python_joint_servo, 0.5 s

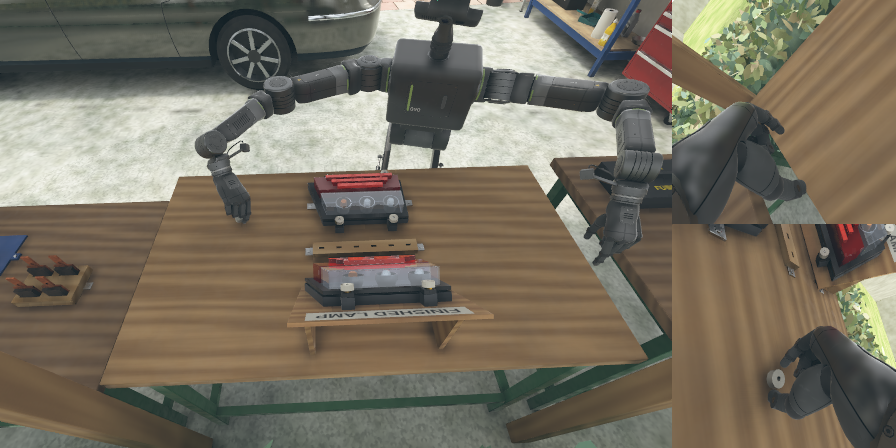R joints 99 57 -90 39 125 -69 -89, 624 -525 23, 22 -13 -97, 51 86 0, 20, tips 15 22 124, 15 72 125, 6 43 74, -10 40 66, -22 39 59. L joints 128 72 -118 88 88 -53 18, 573 462 74, 0 0 -100, -100 -1 0, 47, tips 15 -5 125, 15 -89 126, 6 -43 74, -10 -40 66, -21 -39 60. Torso joints 175. Base. Camera 1200 -88 783, -62 -14 -77, -21 98 -1
right.servo_j([1.723, 0.993, -1.563, 0.687, 2.188, -1.212, -1.555])
right.gripper.move(0.020)
right.move_thumb(0.015, 0.022, 0.124)
right.move_index(0.015, 0.072, 0.125)
right.move_middle(0.006, 0.043, 0.074)
right.move_ring(-0.010, 0.040, 0.066)
right.move_little(-0.022, 0.039, 0.059)
left.servo_j([2.237, 1.256, -2.065, 1.535, 1.533, -0.928, 0.313])
left.gripper.move(0.047)
left.move_thumb(0.015, -0.005, 0.125)
left.move_index(0.015, -0.089, 0.126)
left.move_middle(0.006, -0.043, 0.074)
left.move_ring(-0.010, -0.040, 0.066)
left.move_little(-0.021, -0.039, 0.060)
torso.move(0.175)
base.move(0.000, 0.000, 0.000)

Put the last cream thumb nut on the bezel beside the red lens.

right.servo_j([1.703, 0.995, -1.555, 0.693, 2.191, -1.198, -1.560])
right.gripper.move(0.019)
right.move_thumb(0.015, 0.025, 0.124)
right.move_index(0.014, 0.068, 0.125)
right.move_ring(-0.010, 0.040, 0.065)
right.move_little(-0.021, 0.039, 0.060)
left.move_middle(0.006, -0.044, 0.074)
